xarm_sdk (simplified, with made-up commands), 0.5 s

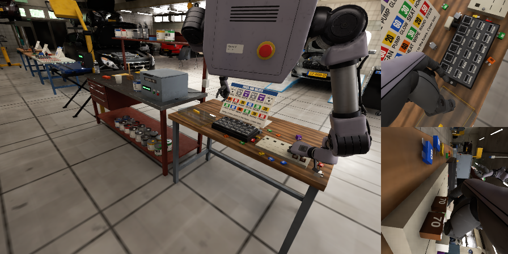R 420 -291 28, 81 4 -58, 7 99 15, 10, tips 13 31 123, 22 68 126, 5 44 72, -11 40 63, -27 38 57. L 598 260 217, -46 34 -82, -51 65 56, 24, tips 15 -20 124, 23 -73 125, 5 -44 74, -11 -40 66, -27 -38 59. Base. Camera -667 -101 631, 81 38 -46, 44 -90 4
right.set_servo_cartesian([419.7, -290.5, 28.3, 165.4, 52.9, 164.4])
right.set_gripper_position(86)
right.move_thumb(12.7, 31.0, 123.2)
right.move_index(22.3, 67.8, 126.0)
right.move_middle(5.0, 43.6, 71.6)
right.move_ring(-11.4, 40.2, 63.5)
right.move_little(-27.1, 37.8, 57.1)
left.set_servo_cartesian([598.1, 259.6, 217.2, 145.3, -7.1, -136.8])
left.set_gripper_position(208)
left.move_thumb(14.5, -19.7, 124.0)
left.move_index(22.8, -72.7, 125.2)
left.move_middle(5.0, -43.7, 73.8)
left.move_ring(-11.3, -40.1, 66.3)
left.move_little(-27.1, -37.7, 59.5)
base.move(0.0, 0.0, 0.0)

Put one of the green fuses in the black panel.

right.set_servo_cartesian([420.4, -293.4, 33.2, 166.1, 52.7, 164.8])
right.set_gripper_position(0)
right.move_thumb(17.7, 54.3, 115.1)
right.move_index(20.3, 37.5, 114.0)
right.move_middle(5.0, 43.7, 65.8)
right.move_ring(-11.4, 40.2, 58.8)
right.move_little(-27.2, 38.8, 53.3)
left.set_servo_cartesian([598.2, 259.0, 217.1, 145.4, -7.2, -136.8])
left.set_gripper_position(209)
left.move_thumb(14.4, -19.5, 124.0)
left.move_index(22.6, -72.8, 125.2)
left.move_middle(5.0, -43.5, 74.5)
left.move_ring(-11.3, -39.9, 66.8)
left.move_little(-27.0, -37.7, 58.8)
base.move(0.0, -0.2, 0.0)
